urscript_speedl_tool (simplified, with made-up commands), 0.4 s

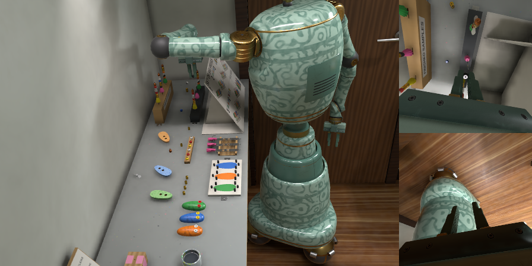R 577 1396 1809, -13 93 -35, 93 -1 -36, 30. L -133 884 1795, 0 100 -1, 99 0 -16, 11. Base. Camera 1866, -6 56 82, 99 11 0

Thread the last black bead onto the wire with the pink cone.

right: speedl(in_tool([0.000, 0.000, 0.000, 0.00, 0.00, 0.00]), a=5)
right: rq_move(185)
left: speedl(in_tool([0.014, 0.010, 0.014, 0.01, -0.01, -0.10]), a=5)
left: rq_move(254)
set_base([0.000, 0.000, 0.000])
